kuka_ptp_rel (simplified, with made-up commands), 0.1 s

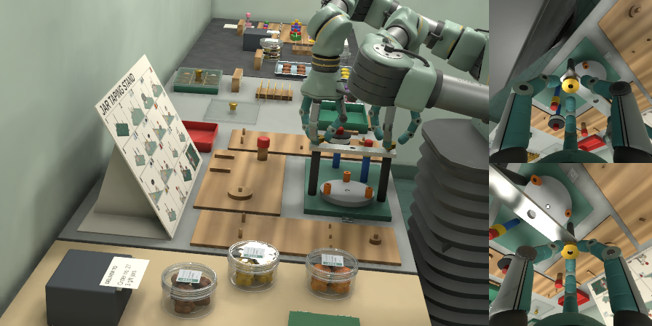R joints 110 20 -101 101 -103 100 -141, 465 -48 936, 0 1 -100, 99 15 0, 23, tips 0 -20 146, 17 10 147, -17 10 146. L joints 100 6 -80 121 -114 116 146, 309 -35 945, 0 0 -100, 37 93 0, 38, tips 0 27 147, 23 -14 146, -24 -13 146. Torso joints 257. Base. Camera 651 1430 1462, -2 -93 -38, -100 0 6

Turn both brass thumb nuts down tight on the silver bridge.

R: GRIP(8.5)
L: PTP_REL {A1 -0.22, A2 -0.05, A3 -0.22, A4 0.05, A5 -0.23, A6 -0.15, A7 0.12}
L: GRIP(37.9)
